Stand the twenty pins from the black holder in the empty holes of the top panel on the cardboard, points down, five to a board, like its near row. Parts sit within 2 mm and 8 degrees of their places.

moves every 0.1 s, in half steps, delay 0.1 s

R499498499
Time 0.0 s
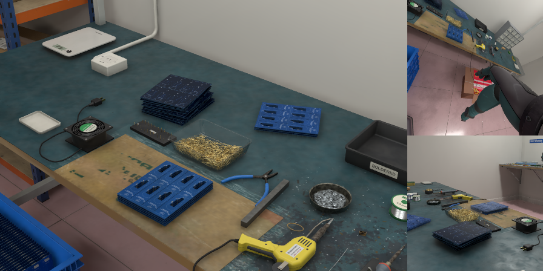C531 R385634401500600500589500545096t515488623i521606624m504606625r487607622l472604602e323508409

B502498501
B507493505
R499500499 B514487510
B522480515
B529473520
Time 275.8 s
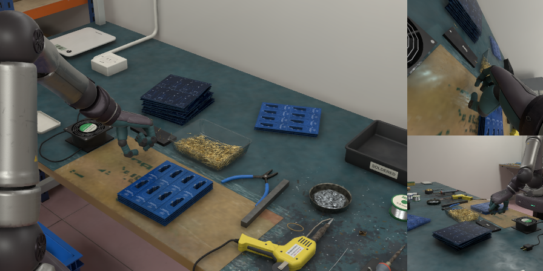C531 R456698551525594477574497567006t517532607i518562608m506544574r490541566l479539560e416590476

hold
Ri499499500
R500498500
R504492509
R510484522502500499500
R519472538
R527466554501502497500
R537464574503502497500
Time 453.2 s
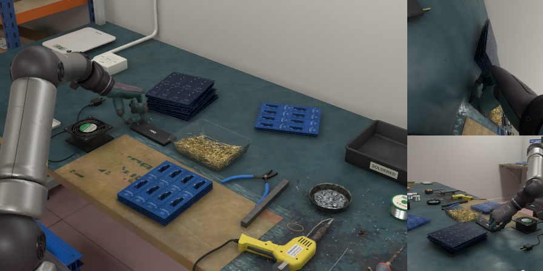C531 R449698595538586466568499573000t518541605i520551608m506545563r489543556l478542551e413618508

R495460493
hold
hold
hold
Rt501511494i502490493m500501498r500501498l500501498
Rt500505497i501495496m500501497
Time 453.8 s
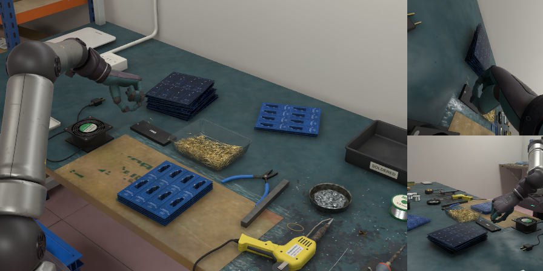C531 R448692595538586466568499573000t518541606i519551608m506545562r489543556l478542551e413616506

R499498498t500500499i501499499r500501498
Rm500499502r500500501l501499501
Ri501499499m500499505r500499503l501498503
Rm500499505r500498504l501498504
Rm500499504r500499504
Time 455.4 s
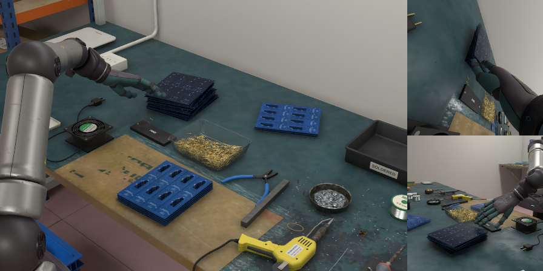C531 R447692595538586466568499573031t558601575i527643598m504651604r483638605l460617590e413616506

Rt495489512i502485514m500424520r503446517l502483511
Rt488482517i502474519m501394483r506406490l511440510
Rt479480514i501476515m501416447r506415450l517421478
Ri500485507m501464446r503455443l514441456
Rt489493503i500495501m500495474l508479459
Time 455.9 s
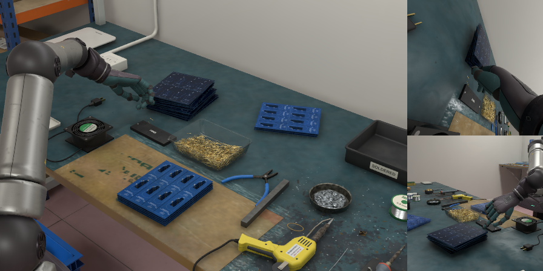C531 R447692595538586466568499573000t539583593i529611622m505540582r489538582l472544587e413616506

Rt498497501i500501499m500500493l503499483
Rt500498501i501503498m500501495r500501494l501501494
R500498496503502501500t500499500i501504497r500502495l501501496
R499498492506504504500i501504497
R499500485511508511500m500500499
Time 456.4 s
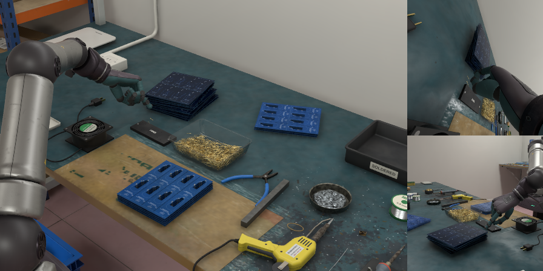C531 R447692595537587467569498572000t533578594i528606624m505540565r490538559l478537555e413616506

R499506481515512518500i500504497
R499514481519516521500i500504497
R500518483521518522500
R500520489520516518500i501504497
R502514493515512516500i501504497
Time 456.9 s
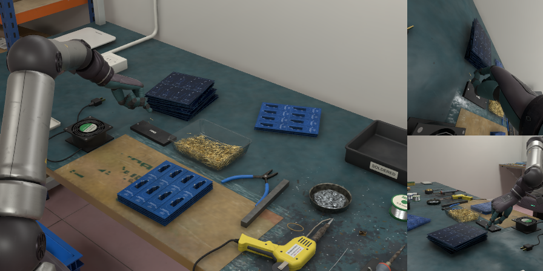C531 R447695592522594475576499565000t533578594i528606624m505540564r490538558l478537555e416611502

R500510496510506509500i501504497
hold
hold
hold
Ri500504497
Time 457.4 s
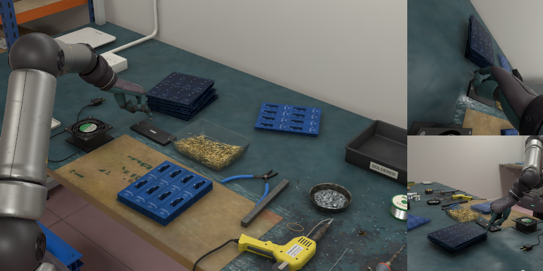C531 R447697592517596480579500562000t533578594i528606624m505540564r490538558l478537555e416610501

Ri500504497
hold
Ri501504497
Ri501504497
Ri501504497
hold
R502502499i500504497
R503504501i500504497
R503508503i500504497
Ri501504497
Ri501504497
Ri501504497
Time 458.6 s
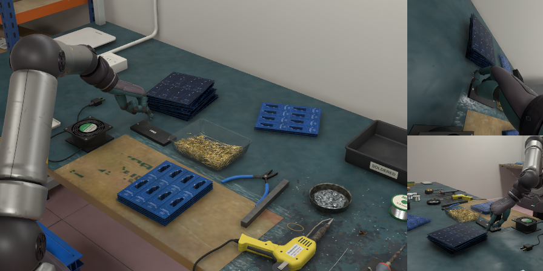C531 R447698593517596480579500562000t533578594i528606624m505540564r490538558l478537555e417611502

Ri501504497
Ri500504497
Ri500504497
Ri500504497
Ri501504497
Ri501504497
Ri501504497
R499500498i500504497
Ri500504498
hold
R501500497
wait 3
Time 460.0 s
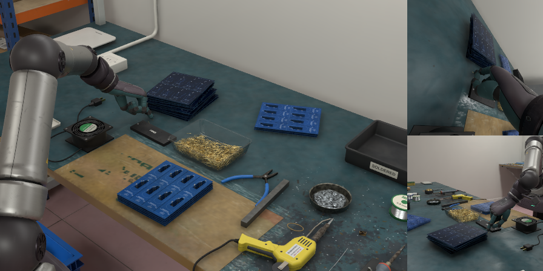C531 R447698593517596480579500562000t533578594i528606624m505540564r490538558l478537555e417611502

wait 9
R499500498
hold
hold
hold
hold
hold
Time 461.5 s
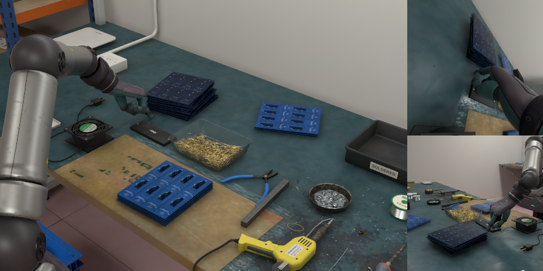C531 R447699593517596480578500562000t533578594i528606624m505540564r490538558l478537555e417611502

hold
R501500497
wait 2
Ri501504497
Ri501504497
Ri501504496
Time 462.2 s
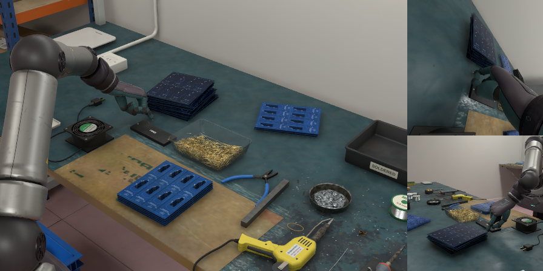C531 R447699593517596480578499562000t533578594i528607624m505540564r490538558l478537555e417611502

Ri501505495
Ri501503496
Ri500501499
Ri500498502
hold
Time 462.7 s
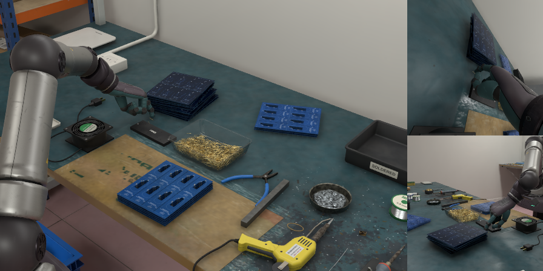C531 R447699593517596480579500562000t533578594i529610621m505540564r490538558l478537555e417612502

Ri500500501
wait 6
R499500498
hold
hold
hold
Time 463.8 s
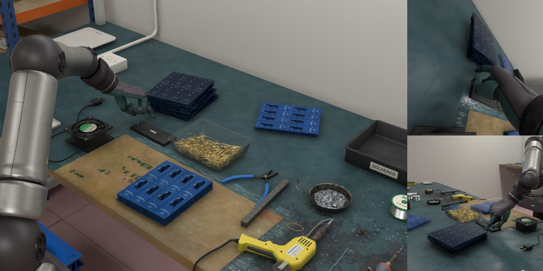C531 R447699593517596480578500562000t533578594i529610621m505540564r490538558l478537555e417612503

hold
hold
hold
hold
R501500497
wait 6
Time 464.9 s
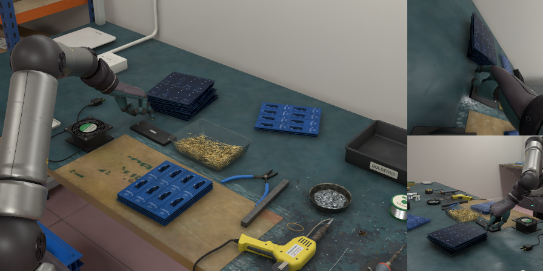C531 R447699593517596480578500562000t533578594i529610621m505540564r490538558l478537555e417612503

hold
hold
hold
hold
hold
hold
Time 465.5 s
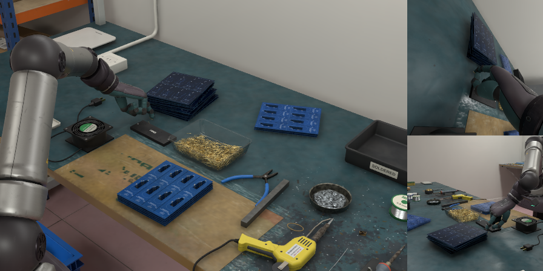C531 R447699593517596480578500562000t533578594i529610621m505540564r490538558l478537555e417612503

R499500498
hold
hold
Ri500499500
hold
hold
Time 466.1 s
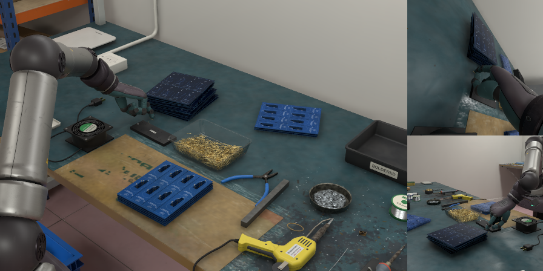C531 R447700593517596480579499562000t533578594i529610621m505540564r490538558l478537555e416612503

hold
R501496497
R500494496
R498492494
R495494491
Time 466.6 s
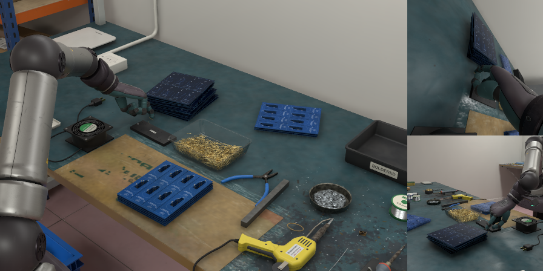C531 R447699592517596480579500562000t533578594i529610621m505540564r490538558l478537555e416611502

R495496493
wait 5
R501500497
hold
hold
hold
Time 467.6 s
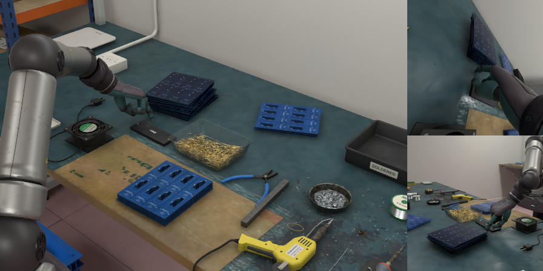C531 R446699592517596480579500562000t533578594i529610621m505540564r490538558l478537555e416611502

hold
hold
R499500498
hold
hold
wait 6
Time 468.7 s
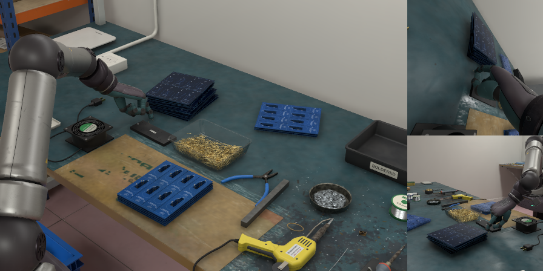C531 R446699592517596480579499562000t533578594i529610621m505540564r490538558l478537555e416611502

hold
hold
R501500497
hold
Ri500501500
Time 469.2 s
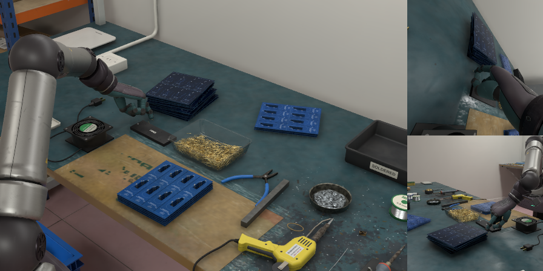C531 R446699592517596480578499562000t533578594i529610621m505540564r490538558l478537555e416611502

hold
hold
hold
Ri500499501
hold
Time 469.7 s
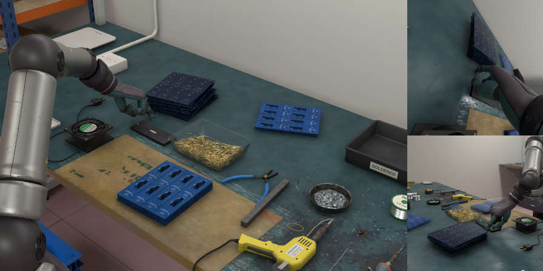C531 R446700592517596480578499562000t533578594i529611621m505540564r490538558l478537555e416611502

hold
Ri501500500
hold
hold
hold
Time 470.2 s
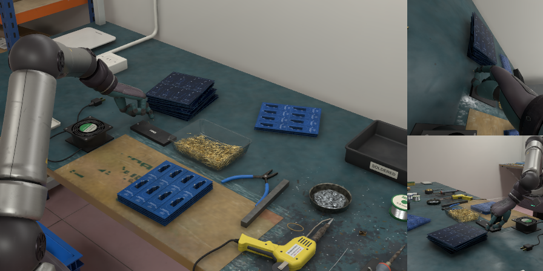C531 R446700592517596480578499562000t533578594i529612621m505540564r490538558l478537555e416611502

Ri500500499
hold
Ri500499499
Ri500497500
Ri500497501
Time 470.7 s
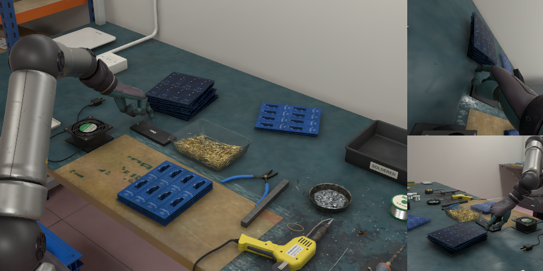C531 R446700592517596480579499562000t533578594i529611620m505540564r490538558l478537555e416611502

Ri500497501
Ri499497501
Ri499497501
Ri499497501
hold
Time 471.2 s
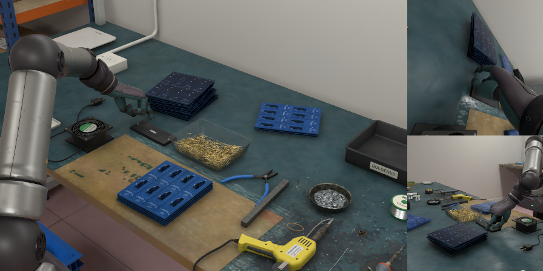C531 R446700592517596480578499562000t533578594i528608621m505540564r490538558l478537555e416611502

Ri500498501
hold
hold
Ri501499501
R497500499i501500501
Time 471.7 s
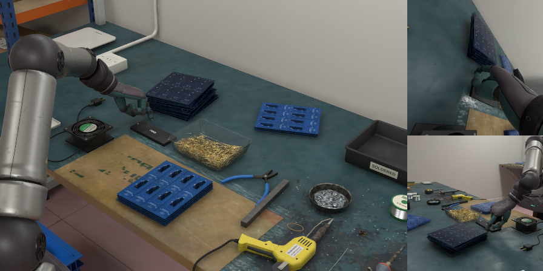C531 R446699592517597480578499562000t533578594i528607622m505540564r490538558l478537555e416611502

R496500501i501501501
R495500504i501502500
R493500505
R493500505i501501499
R492500507i501501499
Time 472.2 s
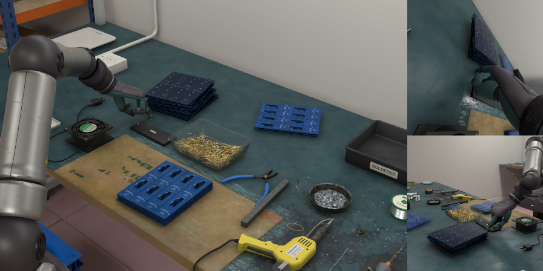C531 R446700593517596480579499562000t533578594i529611622m505540564r490538558l478537555e416612503

R494498507i501502499
R494498507i501500500
R493498505i501499500
R494498507
R495498504i500498500
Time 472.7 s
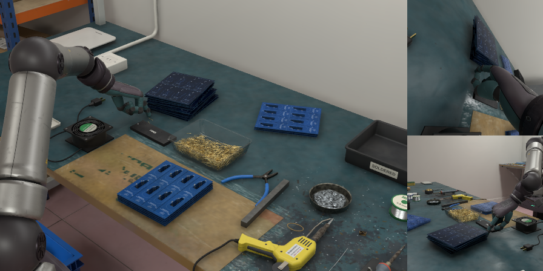C531 R444700595517596480579499562000t533578594i529611621m505540564r490538558l478537555e415614504

Ri500498501
Ri500498501
R499498498
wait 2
R499492498
R503482497
R519472488
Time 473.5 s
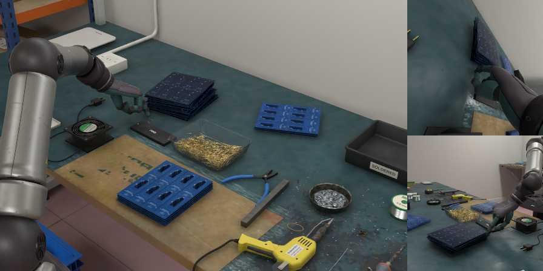C531 R444699595517596480578500562000t533578594i529609622m505540564r490538558l478537555e415614504

R534468478
R531478480i500501500
hold
R505496496
R501498497
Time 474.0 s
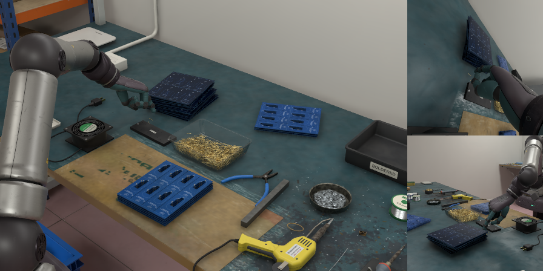C531 R448695593517596480578500562000t533578594i529610622m505540564r490538558l478537555e417610502

hold
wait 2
R501504487
R503512475
R504518473
R504520477
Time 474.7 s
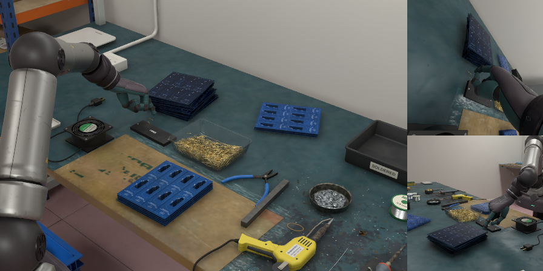C531 R449697590517597480579500562000t533578594i529610622m505540564r490538558l478537555e417609500

hold
hold
R499500498501500502500
hold
hold
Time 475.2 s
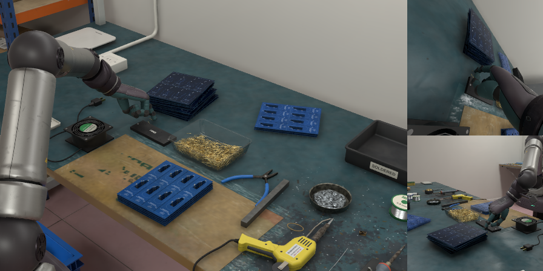C531 R449699589516597480579500562000t533578594i529610622m505540564r490538558l478537555e417609500

hold
hold
hold
R500500496
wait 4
R499500498
R499502498
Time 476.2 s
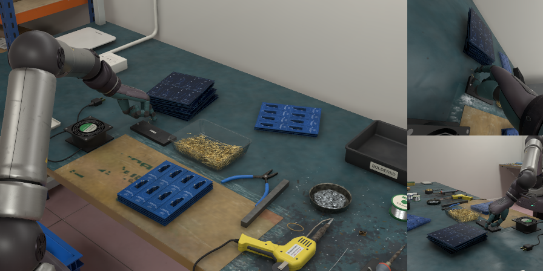C531 R449699589516597480579500562000t533578594i529610622m505540564r490538558l478537555e417609500

Re508504503
hold
Ri500501499
Ri500500499
hold
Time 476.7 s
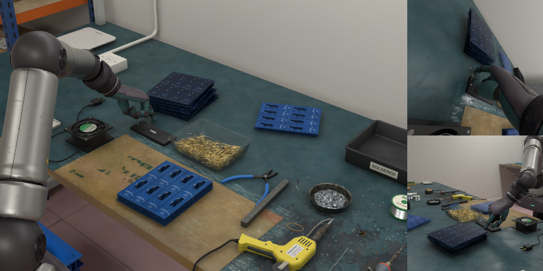C531 R449700589516597480579500562000t533578594i529610621m505540564r490538558l478537555e418609500

hold
R500498500
R498498501i500500501
R496498501
R494498502
R495498504
R495500504i500501499
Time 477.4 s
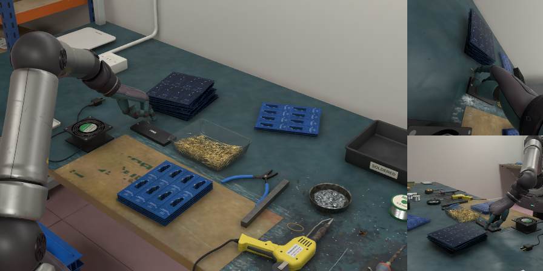C531 R448699589516597480579500562000t533578594i529611622m505540564r490538558l478537555e418609501

R495500504
R494498502i500500499
Ri501498500
hold
hold
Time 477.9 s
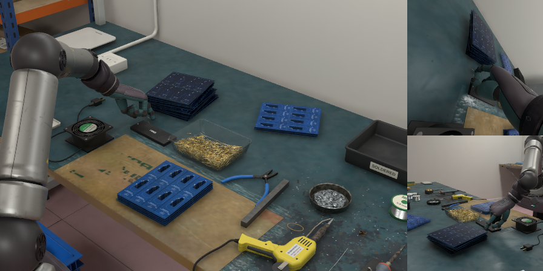C531 R447700590516597480579500562000t533578594i529610621m505540564r490538558l478537555e417610501

Ri500500501
hold
Ri500499501
hold
hold
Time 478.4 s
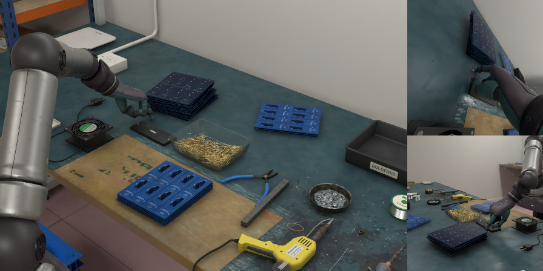C531 R447700590516597480578500562000t533578594i529610622m505540564r490538558l478537555e417610501

R498500501
R496500501
R493500505
R493500505
R491498505i501500500
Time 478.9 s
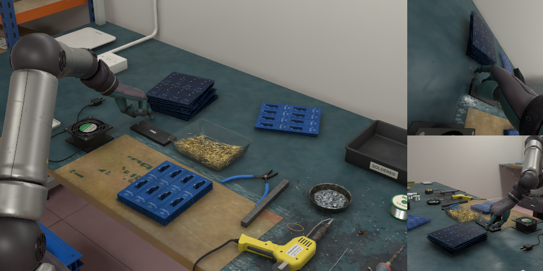C531 R447700591516597480579500562000t533578594i528610622m505540564r490538558l478537555e417611502

R493498505
R493498505
R493500505
R493500505
R493500505
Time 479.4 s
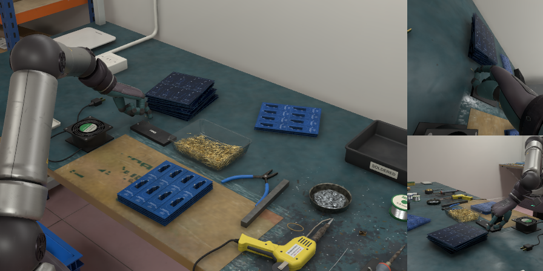C531 R445700593516597480579500562000t533578594i528610622m505540564r490538558l478537555e416612503

hold
Ri502499500
R499498498
hold
Ri502499500
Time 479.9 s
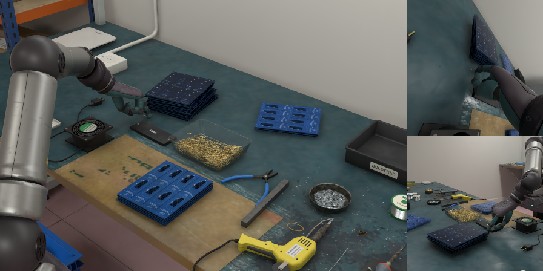C531 R445700593516597480579500562000t533578594i529610621m505540564r490538558l478537555e416612503

hold
hold
hold
R497498499
R494498502
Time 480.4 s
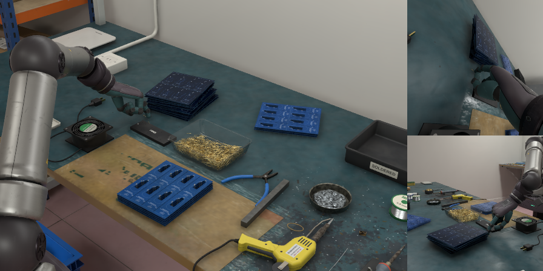C531 R444700593516597480579500562000t533578594i529610621m505540564r490538558l478537555e416612503

R493498505
R493500505i500499501
R493500505
R491500504
R491500505i500499500
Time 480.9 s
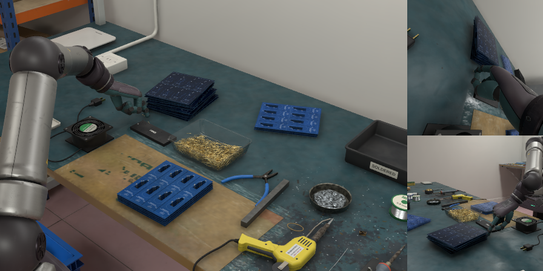C531 R443700595516597480579500562000t533578594i529610622m505540564r490538558l478537555e415613504

R491498505
R493498505
R493498503
hold
Ri501499500
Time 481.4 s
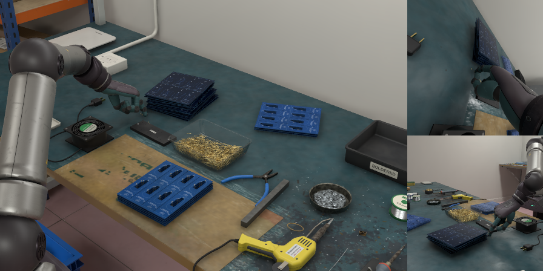C531 R441700596516597480579500562000t533578594i528610621m505540564r490538558l478537555e415614505

hold
hold
hold
Ri501498501
R501496497
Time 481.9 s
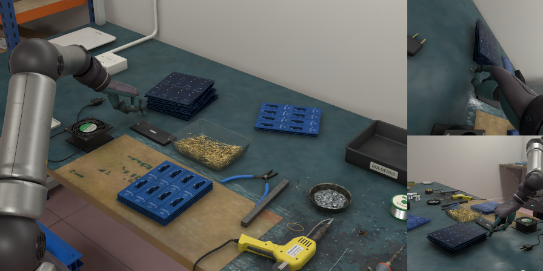C531 R441700596516597480579500562000t533578594i529610621m505540564r490538558l478537555e415614505

R501492497
R499490503i501499501
R494492513i500501500
R492496518
R491502516
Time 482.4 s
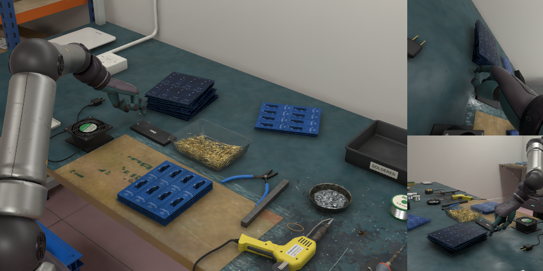C531 R440698598516597480579500562000t533578594i529609622m505540564r490538558l478537555e415616506

hold
R498504501
hold
hold
R499500496
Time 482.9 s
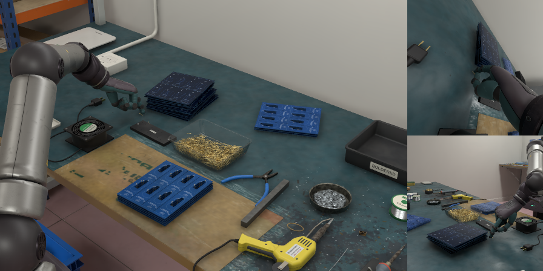C531 R440699599516597480578500562000t533578594i529610622m505540564r490538558l478537555e414617507

R496500495i499500500
R493500492
R492498490
R489498489i500499500
R490498491
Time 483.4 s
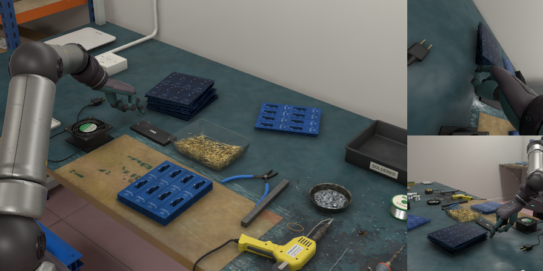C531 R439700598516597480578500562000t533578594i528611621m505540564r490538558l478537555e414616506

R490498491i500499500
R492498490
R492498490i500498501
R492498490
R490498491
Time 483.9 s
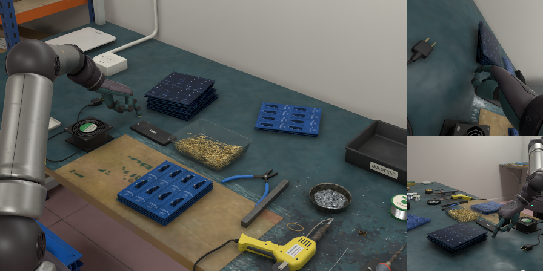C531 R437700597516597480579500562000t533578594i528610621m505540564r490538558l478537555e413615505

R490498491i501499500
R493498492
hold
R499498496
hold
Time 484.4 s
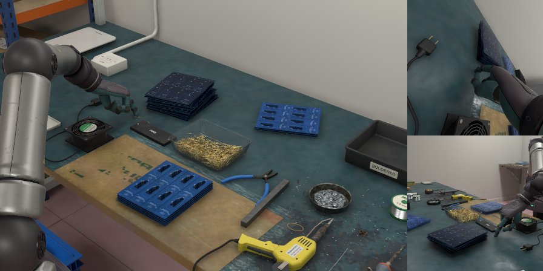C531 R435700596516597480579500562000t533578594i529610621m505540564r490538558l478537555e412614505

Ri500499501
hold
hold
hold
hold
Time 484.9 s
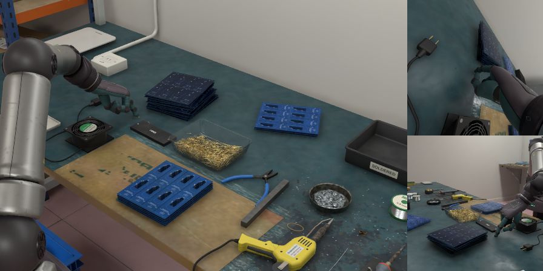C531 R435700596516597480579500562000t533578594i529610622m505540564r490538558l478537555e412614505

R501494497
R504488499
R509482495i500499500
R517478487
R530478471i500501499
